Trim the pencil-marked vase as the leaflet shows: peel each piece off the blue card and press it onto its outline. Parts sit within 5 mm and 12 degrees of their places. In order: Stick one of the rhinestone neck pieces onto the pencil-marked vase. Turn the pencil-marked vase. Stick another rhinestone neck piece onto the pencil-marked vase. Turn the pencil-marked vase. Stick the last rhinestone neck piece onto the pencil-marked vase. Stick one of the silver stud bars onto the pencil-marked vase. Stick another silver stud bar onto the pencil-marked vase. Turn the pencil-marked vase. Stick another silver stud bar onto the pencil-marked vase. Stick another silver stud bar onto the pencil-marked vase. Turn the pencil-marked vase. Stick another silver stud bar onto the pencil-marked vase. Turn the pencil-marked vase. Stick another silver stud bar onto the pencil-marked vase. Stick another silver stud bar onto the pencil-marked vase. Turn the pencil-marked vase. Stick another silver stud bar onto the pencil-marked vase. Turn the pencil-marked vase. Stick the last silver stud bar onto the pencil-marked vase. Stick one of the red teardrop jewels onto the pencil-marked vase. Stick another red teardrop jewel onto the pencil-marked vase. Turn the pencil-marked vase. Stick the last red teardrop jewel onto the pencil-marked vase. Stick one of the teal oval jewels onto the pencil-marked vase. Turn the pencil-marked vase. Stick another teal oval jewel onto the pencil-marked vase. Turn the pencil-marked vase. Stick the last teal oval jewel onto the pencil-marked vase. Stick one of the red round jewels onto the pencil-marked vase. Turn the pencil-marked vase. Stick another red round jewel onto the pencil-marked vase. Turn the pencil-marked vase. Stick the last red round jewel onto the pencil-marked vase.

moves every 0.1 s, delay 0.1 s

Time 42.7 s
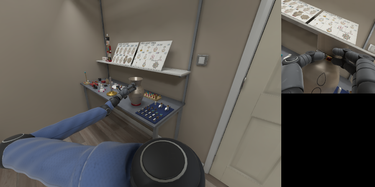C523 R478577494551472581572463442021t500477658i515521660m485521659e380590328 E428522

R501498498500501500500
R499499498501502499500
R499499498t500500501
R499501497
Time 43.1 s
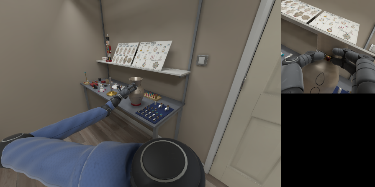C523 R479577493550472582573463443021t500477658i515521660m485521660e380590328 E428522

R499501496
hold
hold
hold
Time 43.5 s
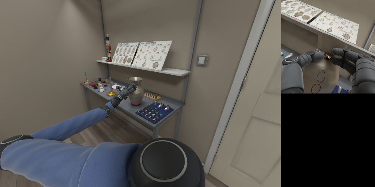C523 R478578492550472582573463443021t500477659i515521660m485521660e380591327 E428522

hold
R502497500500501501500
R502496501
R502496502t500500499
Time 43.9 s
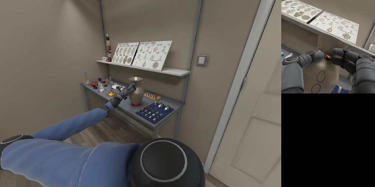C523 R478578492550472582573463443021t500477659i515521660m485521660e380590327 E428522

R501497502501502500500
R501497502501503499500
R502497500500499500500
R504497498499495501500
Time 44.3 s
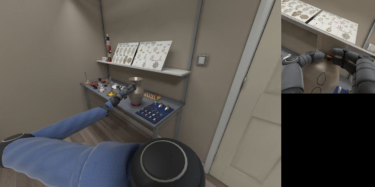C523 R478578494552472581572464441021t500478658i515521660m485521660e380590328 E428522

R502497498500499500500
R499498501501504499500
R499499501500501500500t500500501e501500503
R503498498499496501500e500496502
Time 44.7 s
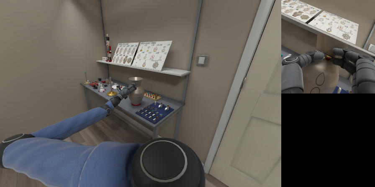C523 R479577494552472581572463441021t500478658i515521660m485521660e380590328 E428522

R503497497m500499500
R501498498500501500500
R499500499
R499500497
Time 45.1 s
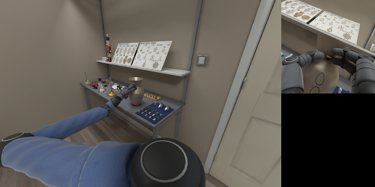C523 R479578494550473582574463443021t500478658i515521660m485521660e380589328 E428522

R499500496501500500500
R499501496
hold
hold
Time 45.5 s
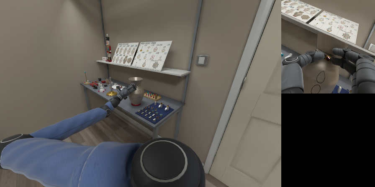C523 R478578493551472582573463442021t500478659i515521660m485521660e380590327 E428522

hold
hold
R501497499
R502496500
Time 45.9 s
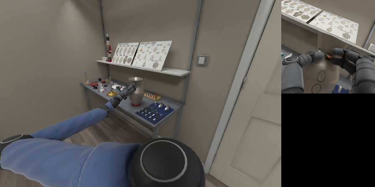C523 R478579493551472582573463442021t500478659i515521660m485521660e380590327 E428522

R502496501
R502496502
R500496502500502499500
R500497502501503499500
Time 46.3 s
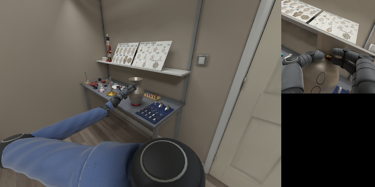C523 R479578493551472582573463442020t500478659i515521660m485521660e380590328 E428522

R502497500500499500500
R504497498499495501500
R502497498500499501500
R499498500501504500500m500501500
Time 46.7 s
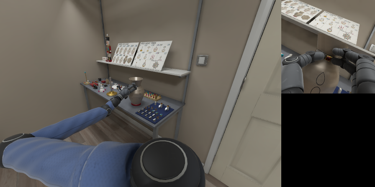C523 R479578494549472582574463443020t500478659i515521660m485521660e380590328 E428522

R500498500500501500500
R503498498499496500500e500498502
R503498498499497500500t500499500e500499502
R501498499500501500500
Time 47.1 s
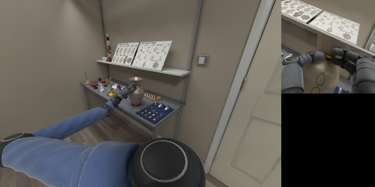C523 R479577494549473583574463444021t500478658i515521660m485521660e380589328 E428522

R499499498501502500500
R499499497
R499501496
R499501496
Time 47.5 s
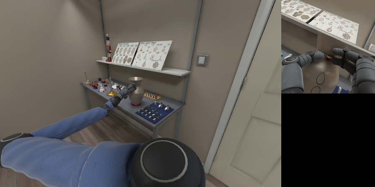C523 R479577493551472582573463442021t500477658i515521660m485521660e380589328 E428522

hold
hold
R501499499
hold
hold
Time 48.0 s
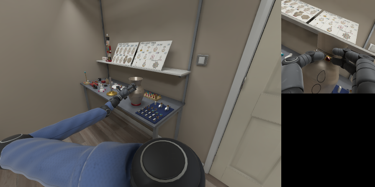C523 R478578493551472582573463442021t500477658i515521660m485521660e380590327 E428522

hold
R502497499
R503496500
R503496501
R502496502
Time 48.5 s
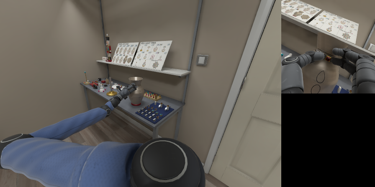C523 R479578493551472582573463442021t500477658i515521660m485521660e380590327 E428522

R500497502501501499500t500500501
R500497502501502499500
R502497500500499500500
R504496498499496501500m500499500
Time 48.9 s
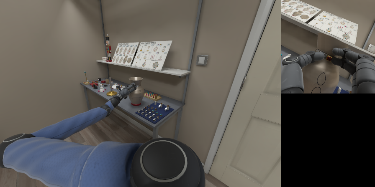C523 R479577494552471581572463441021t500478658i515521660m485522660e381590328 E428522

R502497498500499500500
R499498500501503499500
R500498501500501500500
R503498499499496501500
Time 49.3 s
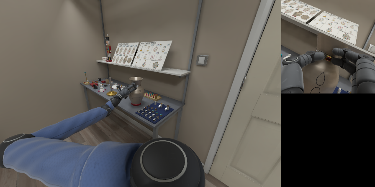C523 R479577494551471581572463441020t500478658i515521660m485521660e380591329 E428522

R503497497499497501500e501497503
R500498498500501500500
R499498498
R499500497501501500500
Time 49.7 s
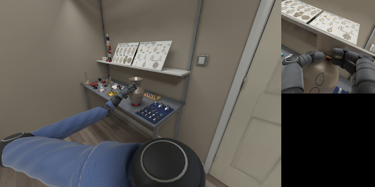C523 R479577494550472582573463443020t500478659i515521660m485521660e380589328 E428522

R499501497
R499502497
hold
hold
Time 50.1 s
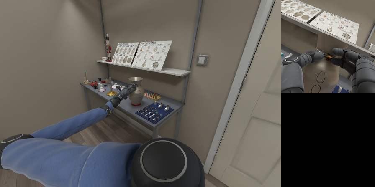C523 R478578493550472582573463443020t500478659i515521660m485521660e380590327 E428522

R501498498
hold
hold
R501498499
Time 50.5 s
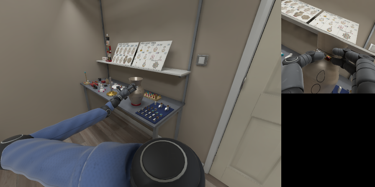C523 R478578493550472582573463443020t500478659i515521660m485521660e380590327 E428522

R502497499500501500500
R502496501
R501496502
R500497503500502500500
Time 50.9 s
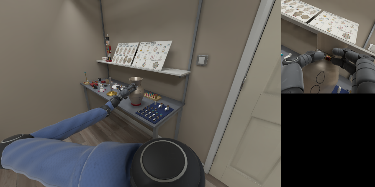C523 R479578493551472581573463442020t500478659i515521660m485521660e380590328 E428522

R499497502501503499500
R502497500500499500500
R504497498499495501500
R503496498500498501500
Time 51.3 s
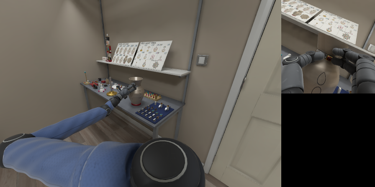C523 R479578494551472582573463442020t500478659i515521660m485521660e381590328 E428522

R499498500501503499500
R499498500500501500500e501499503
R503498498499497501500t500499500e500497502
R504497497e500497502
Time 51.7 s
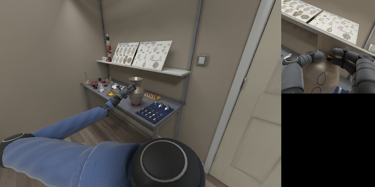C523 R479577494551472582573463442020t500478659i515521660m485521660e380590328 E428522

R501499498500501500500
R499499499501502499500
R498500498
R499501496
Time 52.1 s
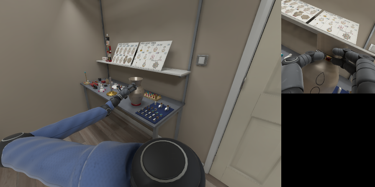C523 R479578494550472582573463442021t500477658i515521660m485521660e380589328 E428522

R499501496t500501500
R500500497
hold
hold
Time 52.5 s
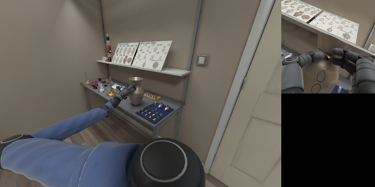C523 R478579493550472582573463442020t500478658i515521660m485521660e380590327 E428522

hold
R502497499
R503496500
R503496501
R501496502500501501500
R500497503501502500500t500499501
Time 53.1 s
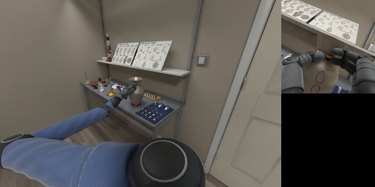C523 R479578493550472582573463442020t500478658i515521660m485521660e380590328 E428522

R500497502501503500500
R502498500500499500500
R504496498499495501500
R502497498500498500500
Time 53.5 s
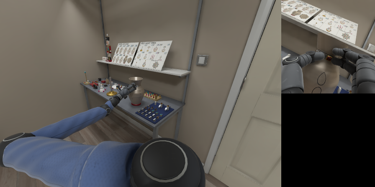C523 R479578494553472580571463440020t500478658i515521660m485521660e380590329 E428522

R499498500501503499500m500501500
R499499500500501500500
R503498498499497501500
hold
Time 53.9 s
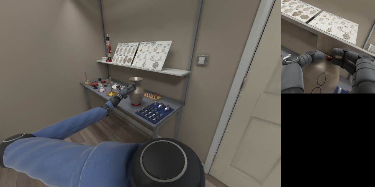C523 R479578494551472581572463442021t500478659i515521660m485521660e381590329 E428522

R501498499500501500500
R499498499e500499501
R499499497e500500500
R499500496e501503500
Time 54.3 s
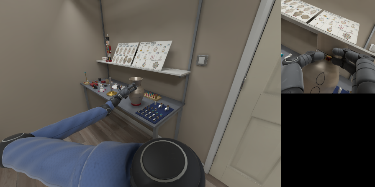C523 R479578494551473582573463443021t500478659i515521660m485521660e380589328 E428522

R499502496e500504498
Re501504500
hold
hold
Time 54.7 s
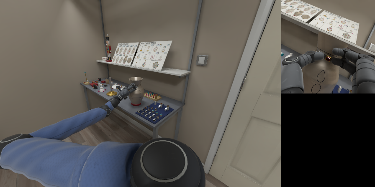C523 R478578493551473582573463443021t500477659i515521660m485521660e380590327 E428522

R502498499501501500500
R503497500
R503497502
R502496502
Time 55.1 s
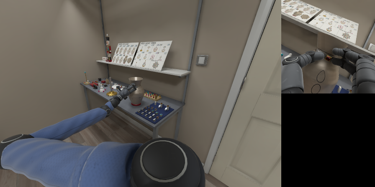C523 R479579493551472581573463442021t500477659i515521660m485521660e380590328 E428522

R500496502501502499500
R499496502
R502497501500499500500
R504497498499496501500
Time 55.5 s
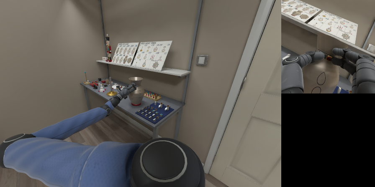C523 R479578494552471580571463440021t500478659i515521660m485521660e381591329 E428522

R502497498500499500500e501499503
R499498500501503499500
R500498501500501500500
R503498498499496501500
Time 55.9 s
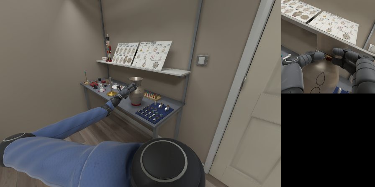C523 R479578494552471581572463441021t500478659i515521660m485521660e380590329 E428522

R503498497500497501500
R501498498501501500500
R499499499
R499499498
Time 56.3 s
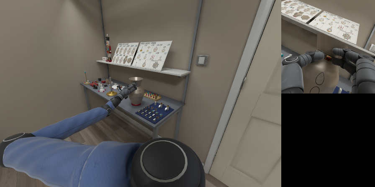C523 R479578494550472582573463442021t500477659i515521660m485521660e380590329 E428522

R499500496
R499501496
hold
hold
